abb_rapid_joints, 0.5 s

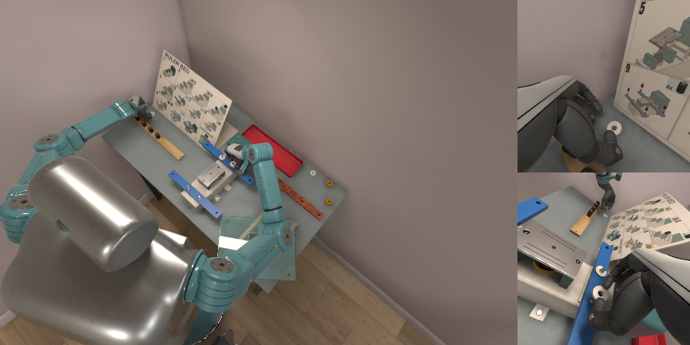R joints 46 24 -34 90 60 -79 -19, 522 -114 101, -9 6 -99, 56 83 -1, 10, tips 18 28 106, 18 62 108, 6 45 66. L joints 64 37 -71 55 35 -41 91, 686 358 28, 30 -30 -91, -70 -72 1, 22, tips 17 -21 107, 17 -72 108, 6 -44 74. Torso joints 318. Base. Camera 19 -303 1120, 44 7 -90, 30 -95 7
T_ROB_R: MoveAbsJ [46.2,24.2,-33.8,90.3,60.0,-78.6,-19.4], vmax, fine, tool0;
T_ROB_R: g_MoveTo 10.1;
T_ROB_R: Set_thumb [17.5,28.3,106.2];
T_ROB_R: Set_index [18.0,62.2,107.7];
T_ROB_R: Set_middle [6.4,44.7,65.7];
T_ROB_L: MoveAbsJ [64.1,36.9,-71.3,54.6,35.4,-40.9,90.6], vmax, fine, tool0;
T_ROB_L: g_MoveTo 21.6;
T_ROB_L: Set_thumb [16.5,-21.4,106.9];
T_ROB_L: Set_index [16.7,-72.2,107.6];
T_ROB_L: Set_middle [6.0,-43.7,74.2];
Set_torso [318.3];
Set_base [0.0,0.0,0.0];

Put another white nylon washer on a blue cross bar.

T_ROB_R: MoveAbsJ [46.2,24.1,-33.7,89.5,60.5,-78.4,-20.1], vmax, fine, tool0;
T_ROB_R: g_MoveTo 7.7;
T_ROB_R: Set_thumb [16.9,29.3,105.0];
T_ROB_R: Set_index [18.5,59.4,106.3];
T_ROB_R: Set_middle [6.4,44.7,65.9];
T_ROB_L: MoveAbsJ [64.0,36.8,-71.2,54.4,35.1,-40.7,90.7], vmax, fine, tool0;
T_ROB_L: g_MoveTo 21.9;
T_ROB_L: Set_thumb [16.5,-21.5,106.9];
T_ROB_L: Set_index [15.9,-72.4,107.7];
T_ROB_L: Set_middle [6.0,-43.8,73.6];
Set_base [0.0,0.1,0.0];
